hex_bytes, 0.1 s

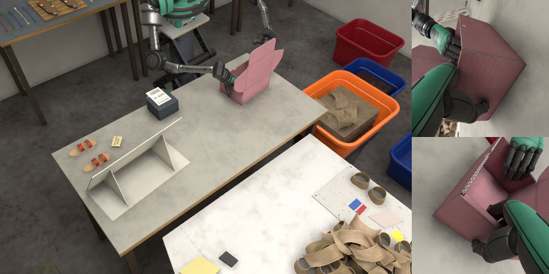R 143 1307 1413, 6 99 -14, 71 5 70, 23, tips 15 37 123, 21 75 125, 4 75 125, -13 73 121, -28 75 109. L 301 1301 1557, 22 81 -54, 79 18 59, 8, tips 16 -39 124, 21 -66 124, 5 -58 127, -12 -61 121, -27 -65 109. Base. Camera 1341, 1 76 65, 100 -1 0

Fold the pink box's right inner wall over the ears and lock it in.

800800800800800800FFF80080D8028077E97FD80B7EE7FA8057EC7F88017EB801800800800800800800FFF800800800800800800800800800800800800800800800800800800
